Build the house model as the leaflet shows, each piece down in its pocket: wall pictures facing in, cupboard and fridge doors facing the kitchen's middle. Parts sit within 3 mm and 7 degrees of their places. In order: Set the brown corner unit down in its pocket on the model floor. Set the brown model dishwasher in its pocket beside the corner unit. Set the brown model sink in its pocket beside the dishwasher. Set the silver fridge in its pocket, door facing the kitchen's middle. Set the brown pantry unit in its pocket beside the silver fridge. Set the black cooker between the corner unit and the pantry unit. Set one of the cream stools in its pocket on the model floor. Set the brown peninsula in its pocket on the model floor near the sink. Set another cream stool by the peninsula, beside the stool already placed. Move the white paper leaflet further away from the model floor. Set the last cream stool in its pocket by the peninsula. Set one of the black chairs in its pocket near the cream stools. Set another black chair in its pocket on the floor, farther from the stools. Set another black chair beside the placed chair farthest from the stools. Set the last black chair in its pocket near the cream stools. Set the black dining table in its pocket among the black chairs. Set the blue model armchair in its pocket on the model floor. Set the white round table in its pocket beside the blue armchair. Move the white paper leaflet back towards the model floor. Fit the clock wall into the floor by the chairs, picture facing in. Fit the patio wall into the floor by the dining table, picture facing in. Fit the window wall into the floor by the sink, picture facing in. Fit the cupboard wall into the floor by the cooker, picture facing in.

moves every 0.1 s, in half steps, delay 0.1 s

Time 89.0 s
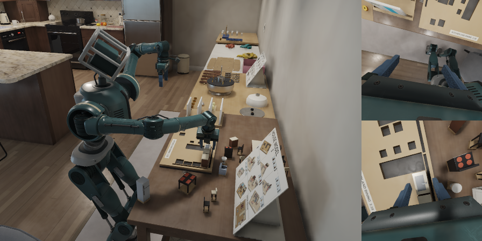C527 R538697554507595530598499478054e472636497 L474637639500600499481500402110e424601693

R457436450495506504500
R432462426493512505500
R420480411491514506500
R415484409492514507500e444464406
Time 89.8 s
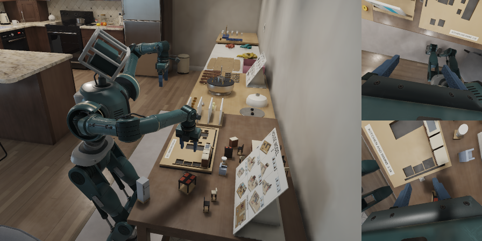C527 R509681524505598519593503463054e453620465 L474637639500600499481499402110e424601693

R414488407490516506500
R415488409490516506500e411494436
R417488408491514506500e406498442
R416488406491514506500
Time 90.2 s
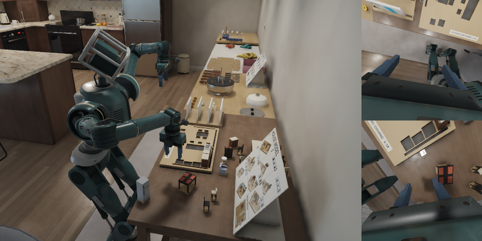C527 R491678505503599512588502452054e435618450 L474637639500600499481499402110e424601693

R416488406489514504500
R417488408489514504500
R418488412489514504500
R424492416491514504500
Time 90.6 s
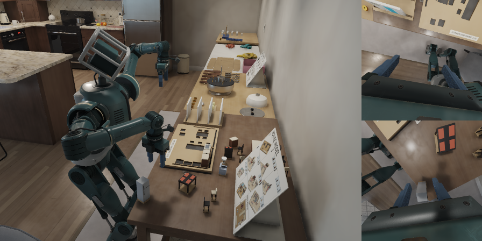C527 R473675486502600505582501443054e414622440 L474637639500600499481499402110e424601693

R443504437493510505500
R462514459495506504500
R484514481
R494506491
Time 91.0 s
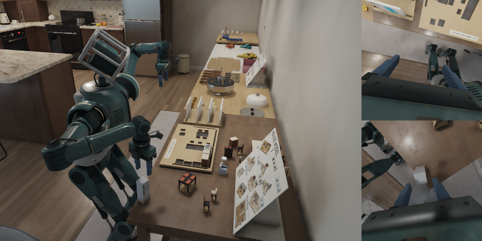C527 R462676474500600501579500438054e398630436 L474637639500600499481499402110e424601693

hold
R500500500
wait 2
R498516501
R495534504
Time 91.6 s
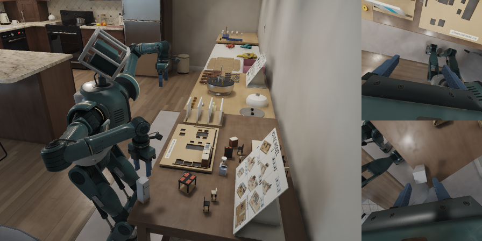C527 R462676474500600500579500438054e398630436 L474637639500600499481500402110e424601693

R495544504
R495546504
R496546501
R498546501
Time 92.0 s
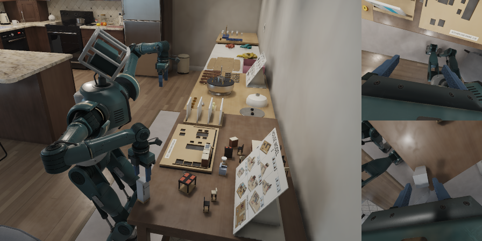C527 R461685475500600500579500438054e397633436 L474637639500600499481500402110e424601693

R500542500
R500536500
R500520500
R500506500
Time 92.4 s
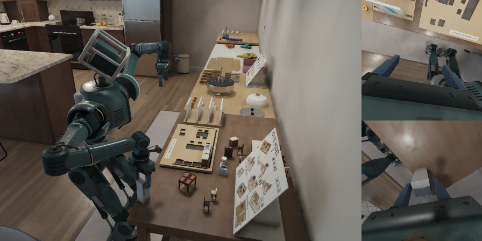C527 R460694475500600500579500438054e397634436 L474637639500600499481500402110e424601693

hold
hold
R500500500500500500494
hold
R500500500500500500494
